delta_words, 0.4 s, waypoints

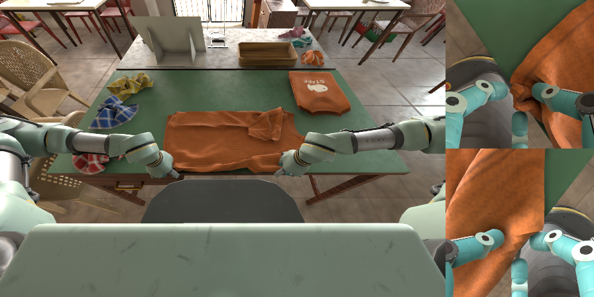R 248 571 246, -5 99 14, 4 14 -99, 29, tips 0 -27 146, 17 10 145, -17 10 145. L -221 572 242, 0 99 13, 0 -13 99, 30, tips 0 23 147, 20 -11 147, -20 -11 146. Base. Head 0 58. Camera 1389, 0 85 53, 100 0 0

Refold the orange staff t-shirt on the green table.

R down 2 close 1t500505500i499499500m501500500 L right 0 close 29t500489496i486508494m513508495 B501500500 E499499
